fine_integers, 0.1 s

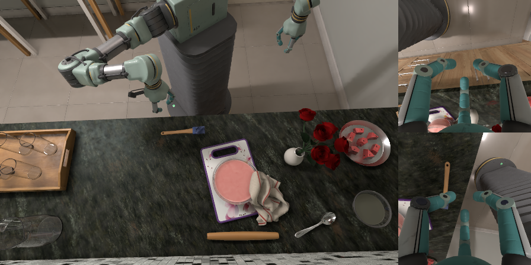R 320 -374 1086, 0 0 -100, -65 76 0, 36, tips 0 -26 146, 22 13 147, -22 13 147. L 399 247 1076, 0 0 -100, 20 98 0, 35, tips 0 26 147, 22 -13 146, -22 -13 146. Base. Camera 787 -475 1899, -31 18 -93, 58 82 -4
31988,-37370,108629,10960,-29426,-22,3561,0,-2646,14619,2196,1271,14678,-2207,1294,14671,39950,24715,107627,3111,31243,27,3539,0,2582,14678,2221,-1284,14650,-2205,-1301,14647,0,0,0

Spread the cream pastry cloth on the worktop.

31988,-37313,108668,10960,-29429,-8,3561,0,-2698,14618,2249,1306,14680,-2246,1320,14677,39955,24767,107631,3114,31241,31,3562,0,2602,14616,2220,-1238,14672,-2230,-1328,14658,4851,1261,989
